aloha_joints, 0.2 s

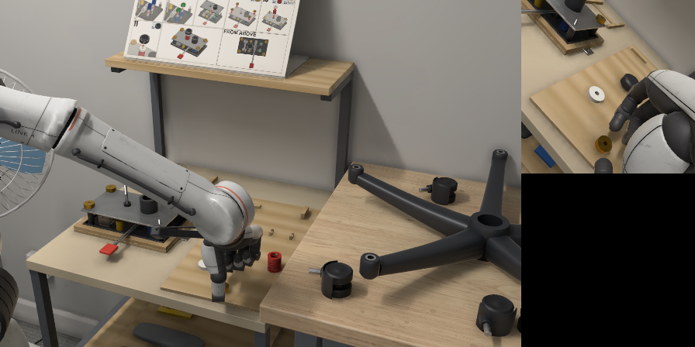R joints 57 2 122 29 69 -126, 409 -269 33, 4 3 -100, 92 39 5, 25, tips 23 34 154, 23 99 156, 9 62 105, -14 57 94, -30 55 84. Torso joints 342. Base. Camera -494 -785 785, 81 39 -44, 43 -90 1
[1.001, 0.034, 2.134, 0.501, 1.209, -2.199, 0.19, 0.023, 0.034, 0.154, 0.023, 0.099, 0.156, 0.009, 0.062, 0.105, -0.014, 0.057, 0.094, -0.030, 0.055, 0.084, 0.342, 0.000, 0.000, 0.000]

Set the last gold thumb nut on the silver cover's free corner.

[1.009, 0.045, 2.124, 0.494, 1.201, -2.204, 0.18, 0.023, 0.034, 0.154, 0.023, 0.099, 0.156, 0.008, 0.062, 0.105, -0.014, 0.057, 0.094, -0.030, 0.055, 0.084, 0.342, 0.000, 0.000, 0.000]
